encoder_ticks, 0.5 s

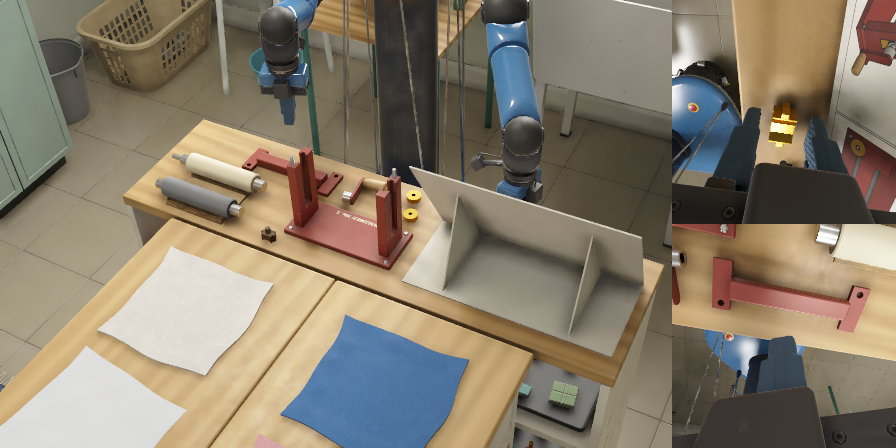R joints -3 -1 116 0 -114 2, 414 -201 160, 0 0 -100, 0 -100 0, 0. L joints 8 24 58 0 -81 51, 564 282 23, 0 0 -100, 86 -51 0, 40. Torso joints 844. Base. Camera 1963 204 1342, -71 -15 -69, -14 99 -7
2019,2035,3366,2046,745,2076,0,2137,2319,2703,2048,1122,2634,40,844,0,0,2048

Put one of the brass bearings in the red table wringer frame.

2019,2035,3366,2046,745,2076,0,2137,2319,2702,2048,1123,2634,13,844,0,0,2048
